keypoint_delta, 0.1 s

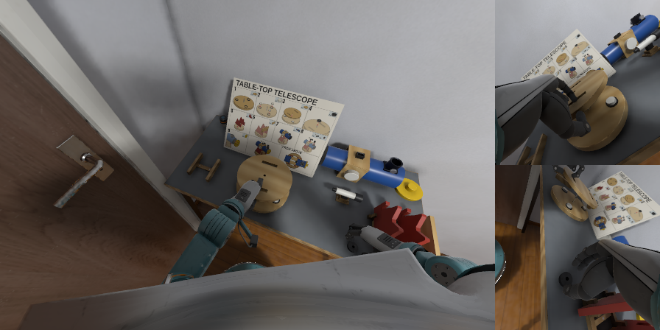R 351 609 100, 0 100 0, -46 0 89, 43, tips 15 18 124, 24 76 125, 6 76 125. L 31 564 250, 25 92 31, -37 39 -84, 15, tips 18 -28 105, 17 -71 110, 7 -45 63. Base. Camera 654, 0 83 56, 100 0 0

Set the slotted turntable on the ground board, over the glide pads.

R500500500502500496498500504t500500500i500500500m500500500 L499503498508492517497503492t500486497i504522485m500500500 B500500500
